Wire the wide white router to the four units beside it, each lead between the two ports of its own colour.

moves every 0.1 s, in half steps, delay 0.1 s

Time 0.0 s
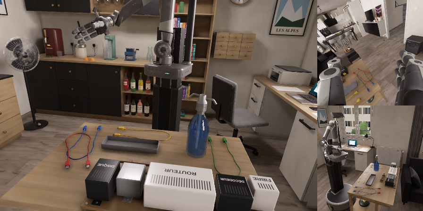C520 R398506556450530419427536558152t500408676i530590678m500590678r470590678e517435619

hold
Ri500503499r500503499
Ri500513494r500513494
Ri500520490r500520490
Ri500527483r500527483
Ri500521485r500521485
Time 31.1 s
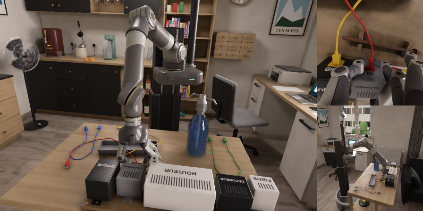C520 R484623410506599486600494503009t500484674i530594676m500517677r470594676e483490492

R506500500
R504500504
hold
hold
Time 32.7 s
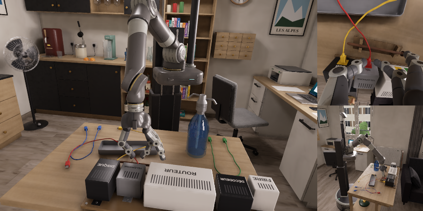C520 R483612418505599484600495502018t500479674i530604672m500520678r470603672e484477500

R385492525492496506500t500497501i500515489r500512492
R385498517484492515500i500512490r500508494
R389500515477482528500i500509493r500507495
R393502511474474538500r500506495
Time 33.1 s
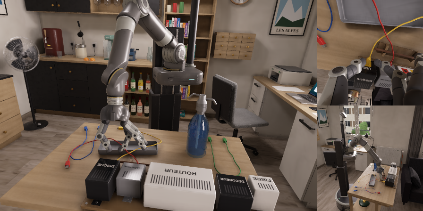C520 R458610423498597476600504507022t500476676i530621660m500521678r470620661e475475509

R390500508486466536500
R386500507504462528500
R384506506518464519500
R390506502526466510500
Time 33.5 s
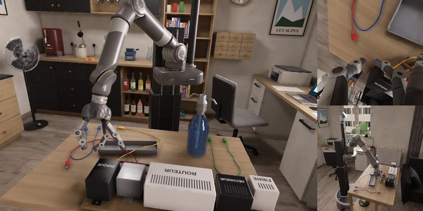C520 R433611425484593468591527532022t500476676i530625657m500521678r470624657e470476513

R416506500528474499500
R446506500528482487500
R460508499529486483500
R462520500525490485500
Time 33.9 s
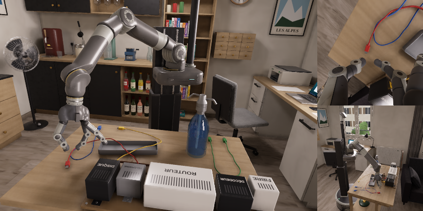C520 R417612426492599486584514553022t500476676i530624657m500521678r470624657e458491513

R465534503516494488500
R475538504508496494500
R489532503
R499518501
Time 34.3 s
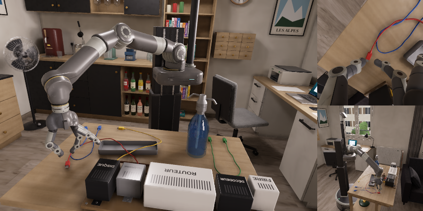C520 R411619427501600497581501558022t500476676i530624657m500521678r470624657e456508507

hold
hold
R499518499
R499538499
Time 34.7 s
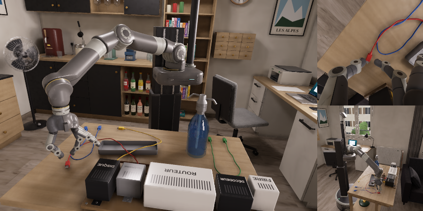C520 R411621427500600497581502558022t500476676i530624657m500521678r470624657e455510506

R501544499
R501536499
R500526500
R500516500
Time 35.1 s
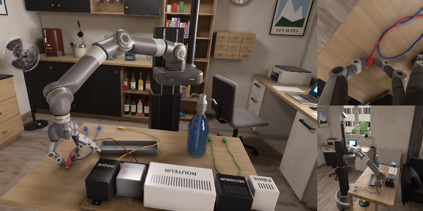C520 R411630427500600497582501558022t500476676i530624657m500521678r470624657e455516505

R500508500
Rt500504500m500496500
Rt500505500m500495500
hold
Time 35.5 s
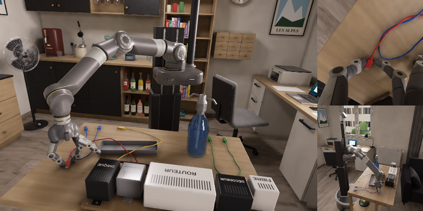C520 R410631427500600497582501558020t500477676i530624657m500521678r470624657e455517505

Rt500505500m500495500
R501506501t500514494i500498501m500478490r500497503
Rt500529485i500495504m500457474r500494505
R501506501500502500500t500539475i500493506m500445458r500493506
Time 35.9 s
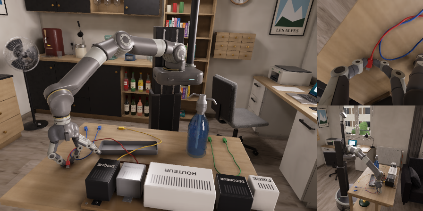C520 R410631426500600497581502558012t500481675i530622659m500516677r470623658e455517505

Rt500537477i500492506m500446460r500492506
Rt500537478i500492506m500445460r500492506
Ri500492506r500492506
Ri500492505r500492505
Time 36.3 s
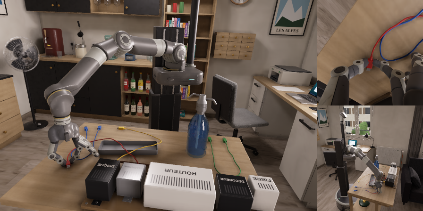C520 R410631426500600497582502557010t500483674i530613666m500516677r470613666e455517505

Ri500492505r500492505
Ri500492505m500445459r500492505
R501498501i500492505r500492505
R501482501r500492504
